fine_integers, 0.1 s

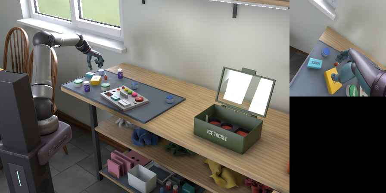R 719 81 99, 0 -1 -100, 86 -50 0, 46, tips 15 16 124, 23 77 126, 6 77 125, -10 40 66, -21 39 59. Base. Camera -1032 -972 879, 83 34 -44, 37 -93 -2
71907,8101,9941,27195,15603,-107,4629,1457,1601,12442,2337,7744,12557,619,7715,12509,-967,4007,6573,-2148,3929,5924,0,0,0

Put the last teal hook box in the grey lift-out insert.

74071,13505,8092,25490,18409,-10,4611,1464,1611,12443,2330,7736,12558,616,7722,12505,-970,3987,6573,-2129,3938,5897,0,1,0
